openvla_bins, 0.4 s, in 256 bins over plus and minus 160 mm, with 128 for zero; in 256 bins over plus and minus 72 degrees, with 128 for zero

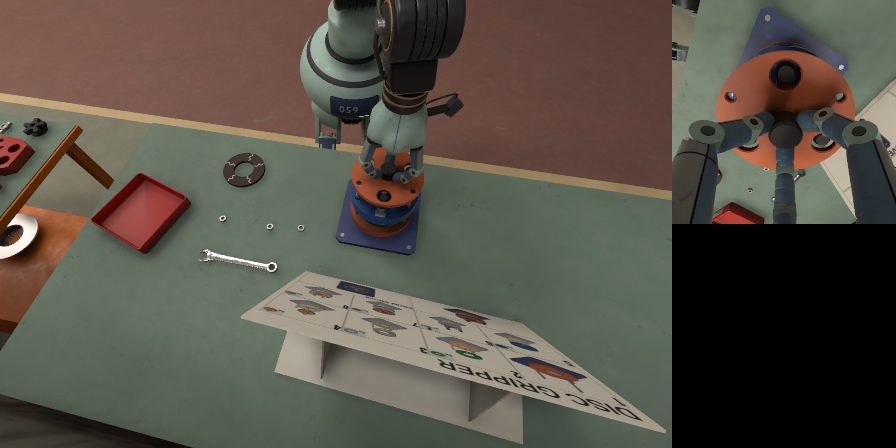R 94 -99 562, 1 48 88, -21 86 -46, 23, tips 0 -19 145, 18 11 146, -16 10 146. Base. Camera 614, -2 -48 -88

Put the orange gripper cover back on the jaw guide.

128 133 139 128 128 128 15 128 128 128 128 128 128 128 128 128 128 128 128
